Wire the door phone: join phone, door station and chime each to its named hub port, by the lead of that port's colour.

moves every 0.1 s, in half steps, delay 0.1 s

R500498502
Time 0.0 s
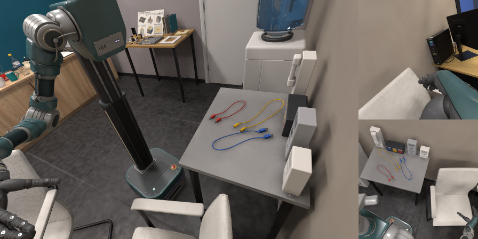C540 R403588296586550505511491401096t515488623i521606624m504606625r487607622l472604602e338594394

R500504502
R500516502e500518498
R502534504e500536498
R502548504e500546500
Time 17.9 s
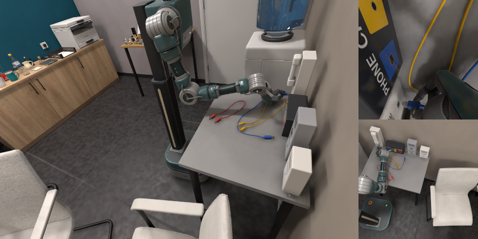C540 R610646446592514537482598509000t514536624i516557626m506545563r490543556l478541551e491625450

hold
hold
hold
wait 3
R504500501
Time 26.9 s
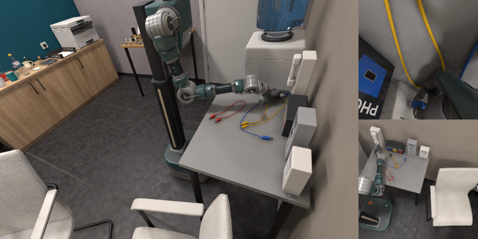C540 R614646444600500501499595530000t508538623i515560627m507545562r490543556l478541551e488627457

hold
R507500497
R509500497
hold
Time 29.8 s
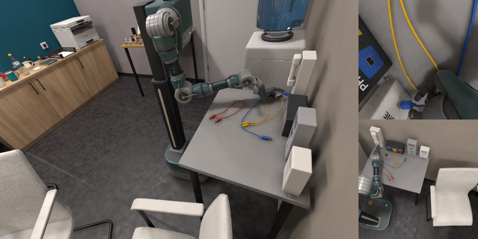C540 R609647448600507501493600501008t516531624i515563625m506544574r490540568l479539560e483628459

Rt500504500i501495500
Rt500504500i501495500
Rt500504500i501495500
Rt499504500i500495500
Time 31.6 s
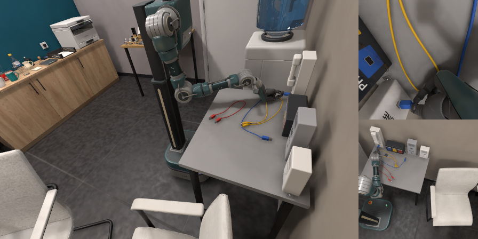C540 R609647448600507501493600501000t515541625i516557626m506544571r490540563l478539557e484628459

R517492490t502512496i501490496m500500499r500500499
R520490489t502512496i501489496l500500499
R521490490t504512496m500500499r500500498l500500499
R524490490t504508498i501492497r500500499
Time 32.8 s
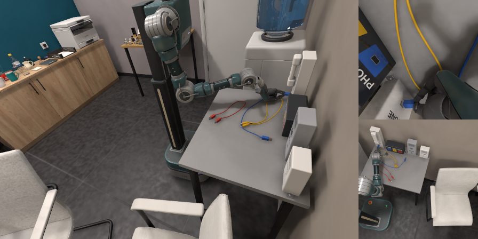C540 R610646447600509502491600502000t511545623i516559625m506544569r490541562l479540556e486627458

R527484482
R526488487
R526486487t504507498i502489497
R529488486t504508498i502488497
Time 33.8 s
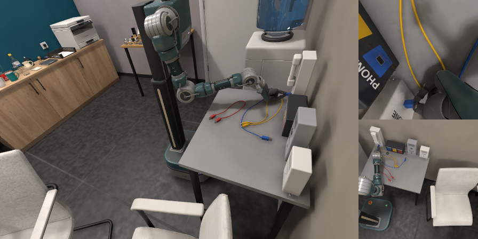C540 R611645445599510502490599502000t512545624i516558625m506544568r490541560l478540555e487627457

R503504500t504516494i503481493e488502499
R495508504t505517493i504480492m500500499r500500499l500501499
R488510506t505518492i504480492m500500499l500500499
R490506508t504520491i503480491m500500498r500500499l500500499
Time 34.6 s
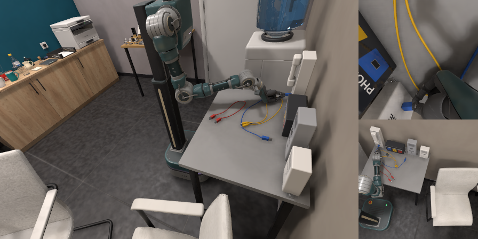C540 R610647445600507501493600501000t514545624i518553625m507544565r490543557l478541552e484628458

Rt504517493i502485494
Rt504518492i503484493l501500500
Rt504519492m500500501
Rt503514494i500488494m500499502r500499502l501499501
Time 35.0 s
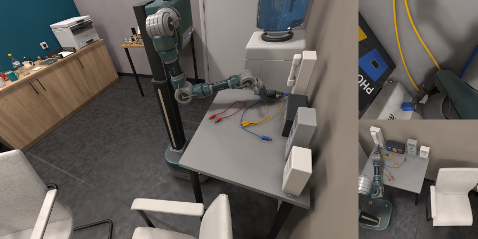C540 R609647446600507501493600501000t514545624i520552625m507545564r489543557l478542552e483628458

R500500503t502499499i497498498m500499505l501499504
Rt501485500i496510500m500498508r500499505l501497504
Rt502482501i498514501m500498505l501499505
R492498501t501483501m500500505l500499504
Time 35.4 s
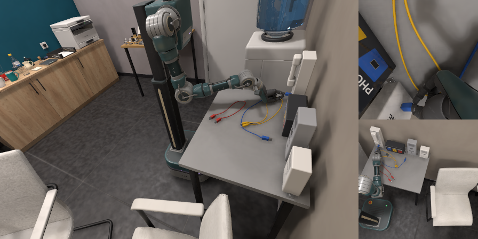C540 R610647446600507501493600501000t515537624i517558624m507543571r490541561l479539556e484628458

R481496496t500492501r500500504l500500503
R464494489t500498500r500500504
R451492483t500501500i499501500r500500504
R452482478489496505500r500499502
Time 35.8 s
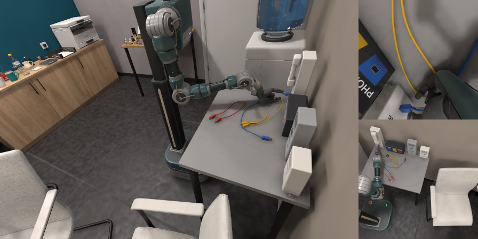C540 R605646444600508501492600501015t515525625i515567625m507543574r490541566l479539560e480628458

R460470477471492514500r500499500e482500466
R461464468458488522500e493496454
R456466455453488526500e493494444
R445470439453488526500e486490436
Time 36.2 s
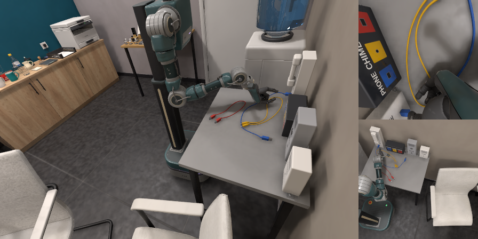C540 R594640436597522505480595475014t515526625i515567625m507543574r490540566l479539560e474628448

R439476430453488528500e482492456
R437482422455490530500e483494476
R438488420458492529500e483496486
R438494420459494530500
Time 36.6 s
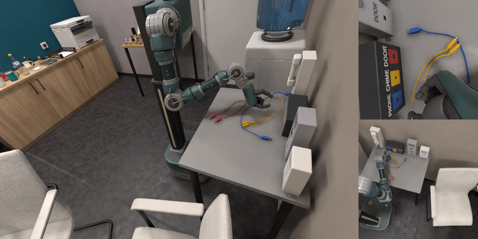C540 R582637422591540503467579448014t515526625i515567625m507543574r490540566l479539560e471627442

R440498422458494532500
R443502421459494535500
R447506422459496535500e479478439
R454510429458498536500e487476442
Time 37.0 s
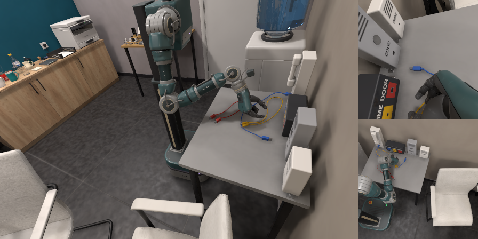C540 R570638405579560492454550427014t515526625i515567625m507543574r490540566l479539560e466624433

R462514439458498539500
R477518457463500535500
R488520472467502530500
R498516486474502523500
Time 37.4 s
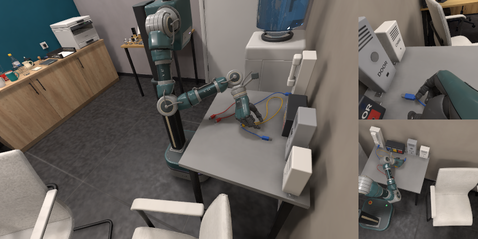C540 R562642391560575471446511417014t515526625i515567625m507543574r490540566l479539560e466620423

R501510496483500517500
R502506501491500509500
R499502502
hold
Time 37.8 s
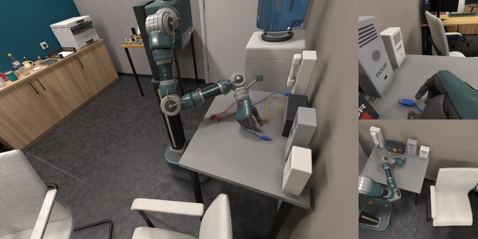C540 R562644390554577465445500416014t515526625i515567625m507543574r490540566l479539560e468620423

R499498502
hold
R503500492
R510504478500498500500
R512512469499492502500e499488477
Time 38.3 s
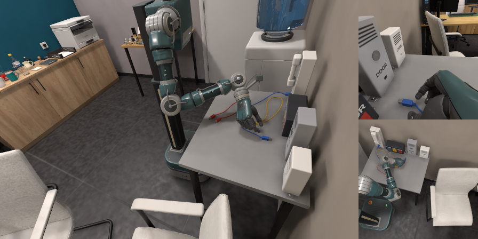C540 R562644390554577465445500416014t515526625i515567625m507543574r490540566l479539560e469620423

R513520468497488500500e489486473
R509524477498490499500
R504526491
R500522500500498500500
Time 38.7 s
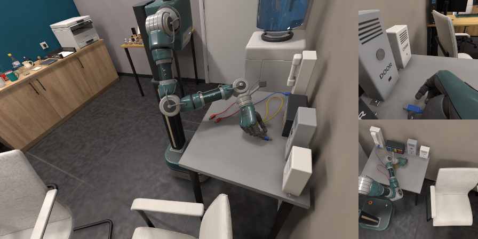C540 R565648383556576468451499413014t515526625i515567625m507543574r490540566l479539560e468618419

R499516504t500502500i500499500
R498510503t500506500i501495500
hold
R499502502t499505500i500495500
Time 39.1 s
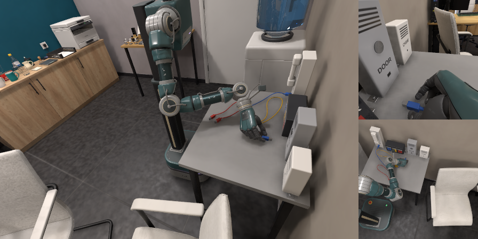C540 R565652383556577468452499412011t515529625i515566625m507543574r490540566l479539560e468618420

Rt500505500i500496500
Rt500505500i500495500
Rt500505500i501495500
R500500503t501510497i502490497m500500499r500500499
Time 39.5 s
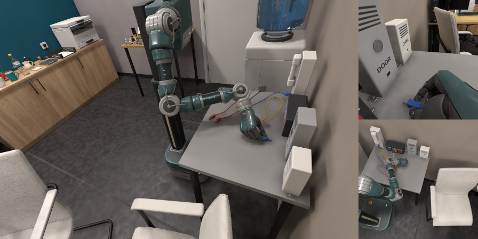C540 R565652383556576468452499412003t515534625i515560626m507543574r490540566l479539560e468618420

R500502503t503525489i505476489m500500497r500500497l500500498
Rt505537479i507465479l501500497
Rt505539478i508464478m500500497r500500497
R498496503t505539478i508463477m500500497r500500497l501501497
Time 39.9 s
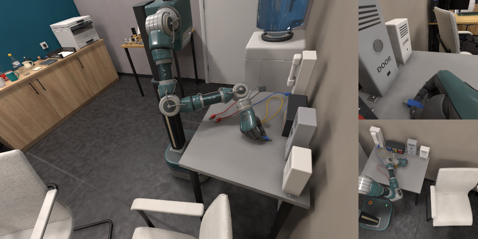C540 R565653383556576468452499412000t515537624i516558625m507544572r490540564l479539558e468618420

R498490503m500500497r500500497
R499476502m500500497r500500497l500500498
R499464502m500500497r500501497l500500498
R499468502
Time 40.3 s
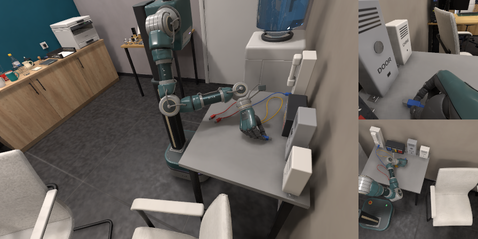C540 R565651383556577468452499412000t515537624i516558625m507544568r490540560l479540555e468618420

Rm500500497r500501497l500501498
hold
hold
R475492512t505537480i507464479m500501498r500501499l500501499e477494491
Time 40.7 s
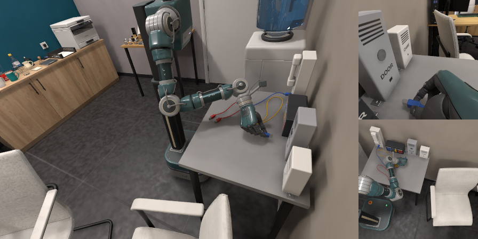C540 R565647383556577468452499412000t515537624i516558625m507544565r490541557l478540552e468618419

R448484522t505535482i507466481e452492491
R426472536502500501500t505533483i507467482r500502499e435490496
R418460550506500502500t504532484i506468483e430488500
R425450562515500496500i506469484e433488505
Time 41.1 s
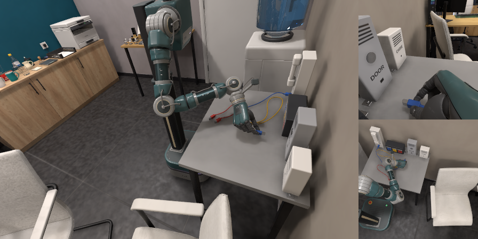C540 R556644387556577469452499413000t515537624i516558625m507545563r490542556l478541551e459617418

R438446569526500491500t504531485i506470484e442494513
R459448576539500483500e458502522
R479454578548500477500t504530486
R497464574553500473500
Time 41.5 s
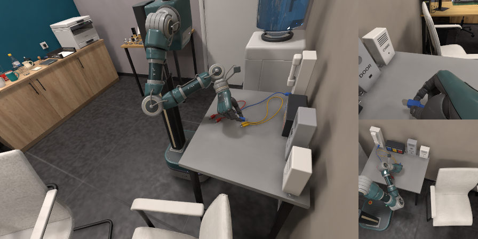C540 R543633401561577482452518414000t515537624i516558625m507545563r490543556l478541551e448615421

R513474565554502475500
R526486557554502475500i505471485e510524546
R537494552554502475500e512522545
R543504547553502473500e516522547
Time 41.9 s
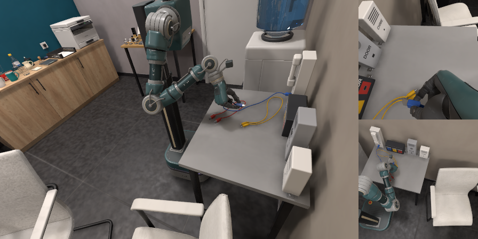C540 R547627417576563513460562432000t515537624i517558625m507545563r490543556l478541551e448621433

R552510541553502473500e521522551
R559520534554504475500e526520550
R568528528554504475500t506529486e533518547
R578540521554504475500e538514536
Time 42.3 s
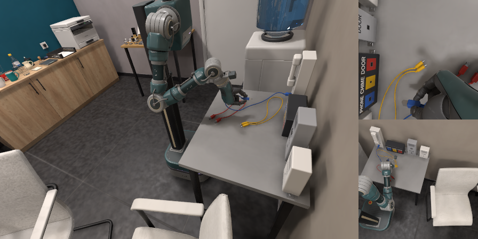C540 R559630426587539531473589464000t514537624i517558625m507545563r490543556l478541551e454626443

R588548513552504475500e538508505
R592554498544504479500e548504490
R591554488535502485500t504530486i505470485e556500476
R583546480523502492500e558494462
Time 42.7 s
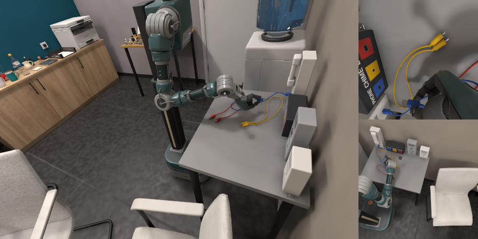C540 R575637428592515537486599495000t515537624i517558625m507545563r490543556l478541551e461627444

R568536476512502496500e555492463
R548524477504500501500
R532514486
R516506491
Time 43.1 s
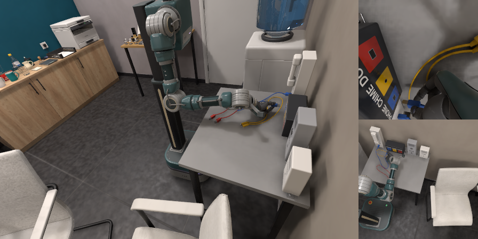C540 R590645423592506538491599507000t514537624i516559625m507545563r490543556l478541551e473626438

hold
hold
hold
R504500501507502505500
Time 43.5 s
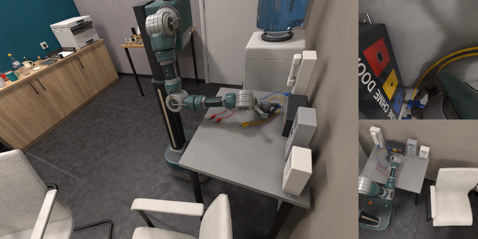C540 R592646422592507538490599507000t514537624i516559625m507545563r490543556l478541551e475625437

R508500499511504508500
R509498497510504507500
R508498499
R507498497
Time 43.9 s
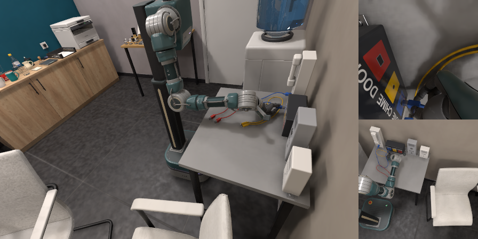C540 R594646421593508536486598513000t514537624i516559625m507545563r490543556l478541551e478625437

R507498497
R507498497
R508498499
R511498498
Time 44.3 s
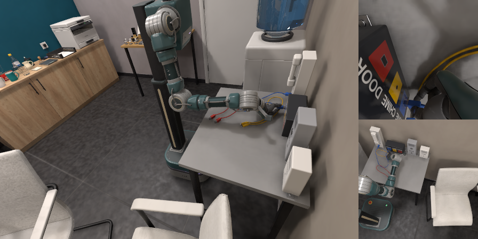C540 R595646420593508537486598513000t513538624i516559625m507545563r490543556l478541551e479625436

R512498496
hold
hold
hold
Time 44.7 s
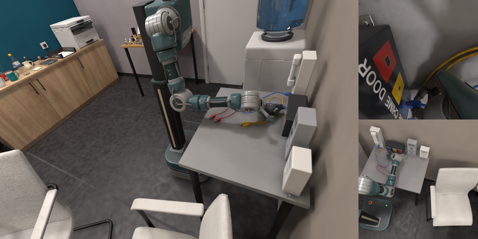C540 R596646419593509537486598513000t512538624i516559625m507545563r490543556l478541551e481624436

hold
R506498502497516500500t508535482i508465480
R505498503494530501500t508536481i508464479e481510523
R505496506496538499500i508463479e477510523
R507496505496538499500t509536481e484508530
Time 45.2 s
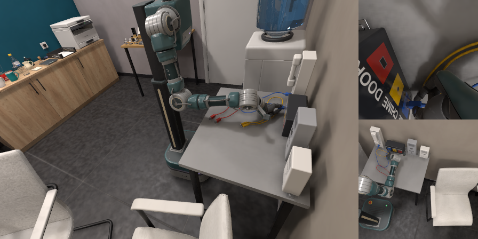C540 R596646419596510527486598513000t511538623i516559625m507545563r490543556l478541551e479625438

R509494501497536498500
R513494499497532498500
R518494495498522499500
R523494492
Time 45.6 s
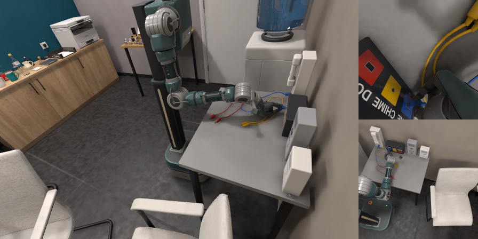C540 R596646420599510502490598515000t510539623i516560626m507545563r490543556l478541551e477628448

R527492489
R531492487
hold
hold
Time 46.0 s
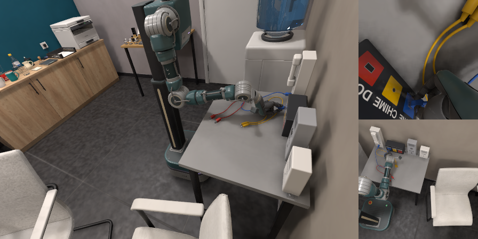C540 R597646419599511500489598515000t508542622i515561626m507545563r490543556l478541551e478627448

hold
R517498497486500495500t511528486i508463481m500500501r500500501
R506502502477498494500t509514495i504477491m500498503r500498503l501498502
R505502503479498495500t507496501i501494498m499500506r500499505l500499504
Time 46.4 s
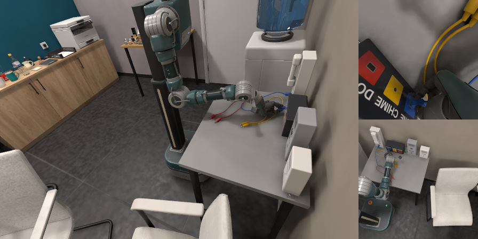C540 R597646419599510500490599513000t508542622i515562626m507545563r490543556l478541551e478627448

R502502504t506490502i500501499m499499506r500499505l500499505
R493500510494500498500t505491502r500499504l500499504
R480500518494500498500t504493501i500502500m500500502r500500502l500500503
R468502524t501498500m500500502r500500502l501500504e466504510
